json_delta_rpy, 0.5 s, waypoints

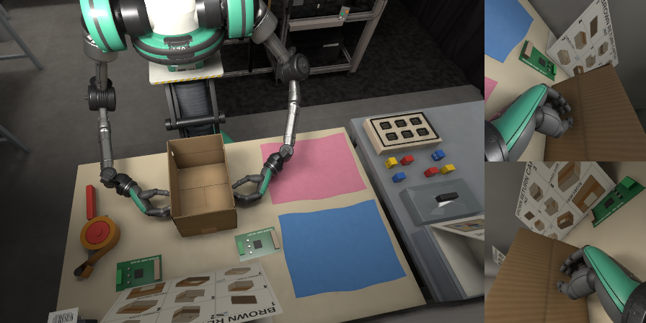R 517 -100 881, 0 100 -1, 93 -1 -36, 18, tips 14 30 125, 21 63 126, 4 64 126, -12 64 122, -28 66 109. L 515 115 873, -1 -100 -1, -93 1 36, 11, tips 15 -35 123, 21 -59 124, 4 -63 125, -12 -64 122, -27 -66 109. Base. Camera 897 68 1711, -50 9 -86, 17 99 0

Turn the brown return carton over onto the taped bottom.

{"right": {"position": {"x": 0.1, "y": 0.0, "z": -0.3}, "rotation": {"roll": 0.0, "pitch": 0.1, "yaw": 0.0}, "grip": 0.20, "thumb": {"thumb_x": 1.5, "thumb_y": -0.5, "thumb_z": 0.1}, "index": {"index_x": 0.3, "index_y": 0.9, "index_z": -0.1}, "middle": {"middle_x": 0.1, "middle_y": -0.8, "middle_z": -0.8}, "ring": {"ring_x": 0.0, "ring_y": 0.1, "ring_z": 0.0}, "little": {"little_x": 0.8, "little_y": -0.3, "little_z": 0.2}}, "left": {"position": {"x": 0.3, "y": 0.1, "z": -0.3}, "grip": 0.28, "thumb": {"thumb_x": -0.5, "thumb_y": 7.8, "thumb_z": 2.0}, "index": {"index_x": 0.3, "index_y": -11.8, "index_z": 3.6}, "middle": {"middle_x": -0.5, "middle_y": -2.4, "middle_z": 1.4}, "ring": {"ring_x": 0.0, "ring_y": -0.1, "ring_z": 0.0}, "little": {"little_x": -0.2, "little_y": 0.7, "little_z": 0.1}}, "base": {"forward": 0.0, "left": 0.1, "turn_left": 0.0}}
